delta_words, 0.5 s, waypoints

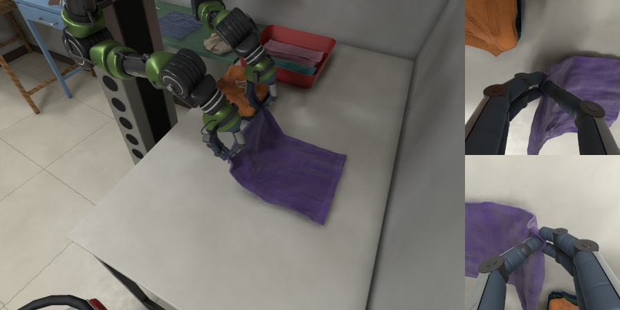R -12 537 473, 9 99 -5, -95 10 28, 0, tips 0 -10 145, 12 4 147, -12 5 147. L 90 537 666, 9 99 -4, 90 -10 -43, 0, tips 0 8 146, 12 -8 148, -12 -8 147. Base. Camera 659, 0 76 65, 100 0 0

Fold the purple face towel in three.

R right 7 down 5 near 1 tipaway 1 cw 1 tipleft 3t500512495i500490495m500490495 L right 7 down 5 tipaway 1 cw 1 tipleft 3t500487494i500511495m500511495 B500500500
